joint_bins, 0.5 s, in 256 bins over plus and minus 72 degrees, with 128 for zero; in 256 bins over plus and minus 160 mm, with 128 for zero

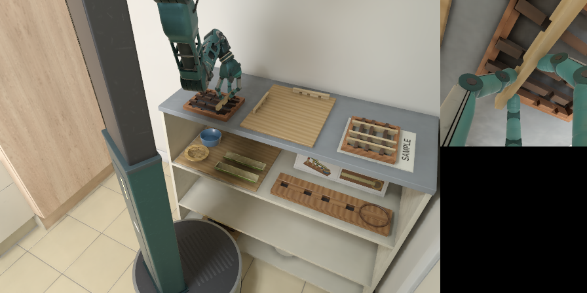R joints -44 14 91 -42 -111 -88, 386 198 58, 0 0 -100, -48 88 0, 37, tips 0 -4 151, 33 19 153, -33 19 153. Torso joints 845. Base. Camera -279 -787 756, 40 65 -64, 84 -54 -2

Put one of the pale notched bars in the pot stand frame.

134 126 130 137 132 127 39 128 128 128 128 128 128 128 128 128 128 128 128 128
